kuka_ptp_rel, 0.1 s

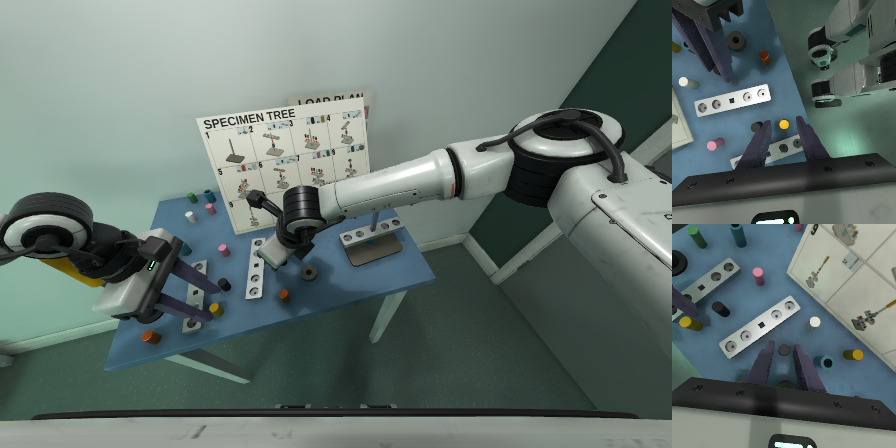R joints 91 3 -109 93 -109 52 46, 443 134 829, 25 34 -91, 81 -59 0, 35. L joints 108 80 -122 133 -88 65 -37, 317 258 860, 2 -26 -96, -100 -6 0, 46. Torso joints 342. Base. Head 0 50. Camera 147 0 1306, 65 0 -76, 0 -100 0

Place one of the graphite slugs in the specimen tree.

R: GRIP(10.0)
